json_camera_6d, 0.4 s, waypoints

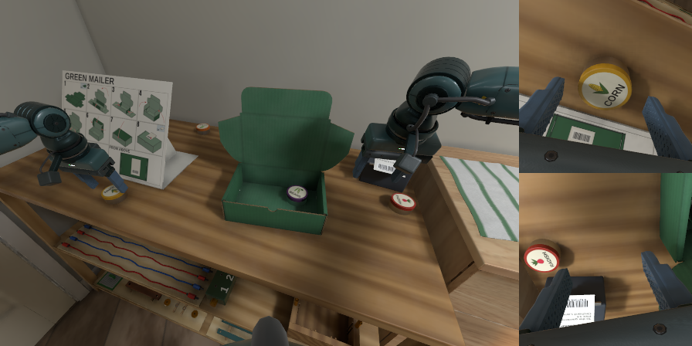R 256 2 466, 3 59 81, -98 -13 13, 71. L -405 33 564, 4 65 76, -98 -11 15, 80. Base. Head 2 38. Camera 423, 0 -79 -61
{"right": {"position": [0.256, 0.002, 0.466], "rotation": [-0.179, 0.797, -0.577, -0.983, -0.126, 0.131], "gripper": 0.071}, "left": {"position": [-0.405, 0.033, 0.564], "rotation": [-0.181, 0.755, -0.631, -0.983, -0.113, 0.146], "gripper": 0.080}, "base": [0.000, 0.000, 0.000], "head": [0.038, 0.661]}

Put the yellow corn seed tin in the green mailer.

{"right": {"position": [0.256, 0.002, 0.466], "rotation": [-0.179, 0.797, -0.577, -0.983, -0.126, 0.131], "gripper": 0.071}, "left": {"position": [-0.404, 0.053, 0.589], "rotation": [-0.181, 0.757, -0.628, -0.983, -0.114, 0.147], "gripper": 0.080}, "base": [0.000, 0.000, 0.000], "head": [0.040, 0.660]}
